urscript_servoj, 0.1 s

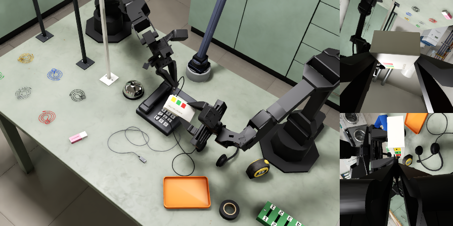R joints 61 28 54 23 47 -108, 324 123 293, 13 81 -57, -25 -53 -81, 6. L joints 15 -3 123 87 71 -93, 354 193 244, 1 -98 -19, 91 9 -41, 45. Camera 939 569 1125, -49 -36 -79, -65 75 6
servoj([1.0623, 0.4884, 0.9343, 0.3961, 0.8270, -1.8856]) # right
rq_move(233) # right
servoj([0.2584, -0.0601, 2.1458, 1.5259, 1.2473, -1.6219]) # left
rq_move(80) # left

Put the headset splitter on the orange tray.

servoj([1.0656, 0.5332, 0.8621, 0.3974, 0.8793, -1.8806]) # right
rq_move(248) # right
rq_move(97) # left
